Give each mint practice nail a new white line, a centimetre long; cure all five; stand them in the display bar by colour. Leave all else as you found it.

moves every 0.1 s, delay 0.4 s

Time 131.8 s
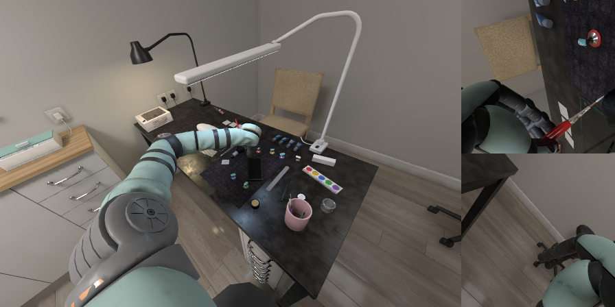C541 R606611251500600500571500570080t513490603i518589604m503590605e572622189 L499613407441556558427494432005t513471605i521455606m506452606e442570341 E546535

L451506505506489493500
L454509510505490493500
L456511515505490494500
L458514519505490495500
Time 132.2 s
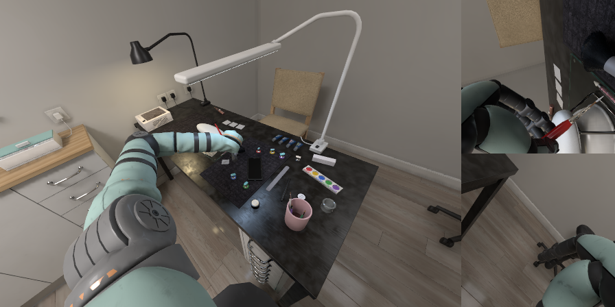C542 R607611251500600500571500570080t513490603i518589604m503590605e572622189 L477613405438558553440508421005t513471605i521455606m506452606e427563337 E546535

L462515520504492495500
L471514516504494496500
L480512511503496497500
L490510505501498499500
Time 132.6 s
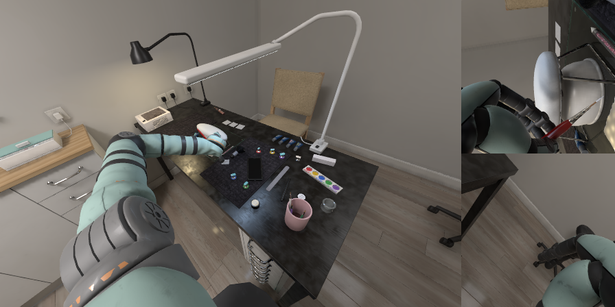C541 R607611251500600500571500570080t513490603i518589604m503590605e572622189 L456619411436560548454520413005t513471605i521455606m506452606e419560333 E546535

L497509500e505507502
L500504499
hold
hold
